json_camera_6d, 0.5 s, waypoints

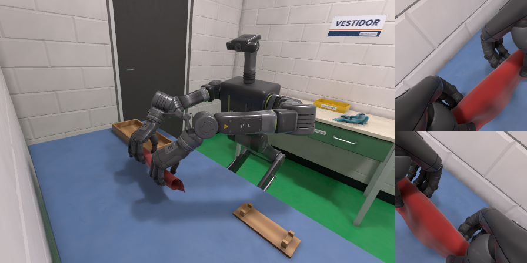R -189 99 706, -2 95 31, -60 24 -76, 29, tips 19 19 126, 21 66 127, 4 61 126, -12 56 122, -28 82 109. L -112 145 614, -16 87 47, 93 -4 38, 24, tips 19 -21 125, 21 -64 126, 4 -57 127, -12 -54 122, -27 -53 109. Base. Camera 1266, 7 -91 -41
{"right": {"position": [-0.189, 0.099, 0.706], "rotation": [0.797, 0.204, -0.568, -0.603, 0.237, -0.762], "gripper": 0.029, "thumb": [0.019, 0.019, 0.126], "index": [0.021, 0.066, 0.127], "middle": [0.004, 0.061, 0.126], "ring": [-0.012, 0.056, 0.122], "little": [-0.028, 0.082, 0.109]}, "left": {"position": [-0.112, 0.145, 0.614], "rotation": [-0.345, -0.496, 0.797, 0.925, -0.038, 0.377], "gripper": 0.024, "thumb": [0.019, -0.021, 0.125], "index": [0.021, -0.064, 0.126], "middle": [0.004, -0.057, 0.127], "ring": [-0.012, -0.054, 0.122], "little": [-0.027, -0.053, 0.109]}, "base": [0.000, 0.000, 0.000]}

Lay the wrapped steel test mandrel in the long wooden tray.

{"right": {"position": [-0.236, 0.028, 0.781], "rotation": [0.821, 0.186, -0.539, -0.571, 0.245, -0.784], "gripper": 0.013, "thumb": [0.018, 0.055, 0.114], "index": [0.020, 0.045, 0.120], "middle": [0.005, 0.051, 0.122], "ring": [-0.012, 0.052, 0.121], "little": [-0.028, 0.081, 0.109]}, "left": {"position": [-0.155, 0.072, 0.691], "rotation": [-0.371, -0.492, 0.788, 0.914, -0.046, 0.402], "gripper": 0.008, "thumb": [0.018, -0.056, 0.114], "index": [0.021, -0.044, 0.120], "middle": [0.004, -0.045, 0.122], "ring": [-0.012, -0.050, 0.120], "little": [-0.027, -0.051, 0.109]}, "base": [0.000, 0.000, 0.000]}
